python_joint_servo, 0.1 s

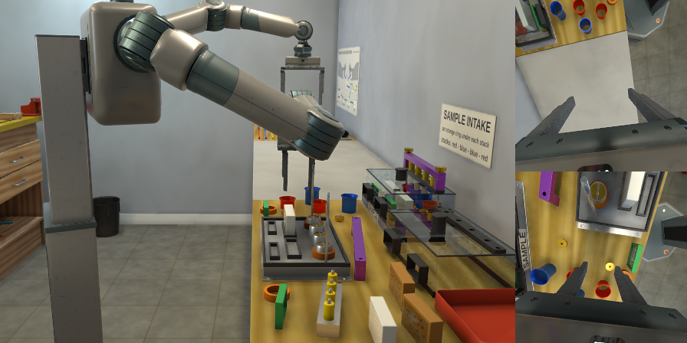R joints 58 29 -72 109 63 -97 7, 540 -94 102, 1 5 -100, -92 40 0, 64. L joints 111 28 -123 67 116 -78 93, 750 276 327, 0 0 -100, -89 46 0, 128. Torso joints 864. Base. Camera -164 -1388 483, 39 89 -22, 92 -40 0
right.servo_j([1.005, 0.498, -1.249, 1.898, 1.104, -1.696, 0.115])
right.gripper.move(0.064)
left.servo_j([1.941, 0.492, -2.143, 1.163, 2.028, -1.359, 1.625])
left.gripper.move(0.128)
torso.move(0.864)
base.move(0.000, 0.000, 0.000)

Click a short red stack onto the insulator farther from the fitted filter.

right.servo_j([1.021, 0.293, -1.299, 1.704, 1.053, -1.706, 0.137])
